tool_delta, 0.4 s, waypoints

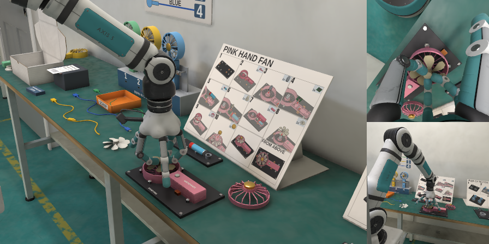R -57 506 896, 0 100 0, 89 0 45, 13, tips 0 -14 131, 110 -36 132, 8 11 132, -9 12 132, -109 -35 133. Base. Camera 545, 0 40 92, 100 0 0

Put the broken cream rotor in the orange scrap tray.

R504500487500499500487t500514489i491503507m492490491r508489490l510503507 B500500500
